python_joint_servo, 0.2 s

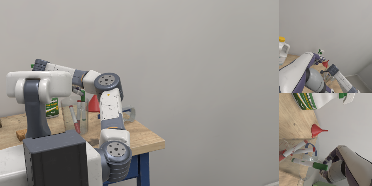R joints 116 23 -107 61 53 -104 32, 679 -339 1082, -27 -71 -66, 91 -40 6, 7, tips 15 31 124, 15 61 126, 6 45 63, -10 43 56, -22 42 51. L joints 91 19 -13 87 77 -88 79, 530 70 1339, -10 -95 -28, -99 11 -4, 96, tips 15 12 123, 21 -106 124, 4 -106 125, -13 -107 122, -28 -104 102. Torso joints 538. Base. Camera -1132 263 1641, 86 -42 -29, -44 -90 -3
right.servo_j([2.023, 0.393, -1.874, 1.056, 0.917, -1.818, 0.550])
right.gripper.move(0.007)
right.move_thumb(0.015, 0.031, 0.124)
right.move_index(0.015, 0.061, 0.126)
right.move_middle(0.006, 0.045, 0.063)
right.move_ring(-0.010, 0.043, 0.056)
right.move_little(-0.022, 0.042, 0.051)
left.servo_j([1.591, 0.324, -0.231, 1.515, 1.344, -1.544, 1.378])
left.gripper.move(0.096)
left.move_thumb(0.015, 0.012, 0.123)
left.move_index(0.021, -0.106, 0.124)
left.move_middle(0.004, -0.106, 0.125)
left.move_ring(-0.013, -0.107, 0.122)
left.move_little(-0.028, -0.104, 0.102)
torso.move(0.538)
base.move(0.000, 0.000, 0.000)

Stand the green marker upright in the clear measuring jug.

right.servo_j([1.973, 0.417, -1.875, 1.115, 0.902, -1.815, 0.619])
right.gripper.move(0.000)
right.move_thumb(0.017, 0.047, 0.119)
right.move_index(0.018, 0.045, 0.120)
right.move_ring(-0.011, 0.043, 0.056)
right.move_little(-0.021, 0.042, 0.051)
left.servo_j([1.591, 0.325, -0.230, 1.516, 1.344, -1.545, 1.379])
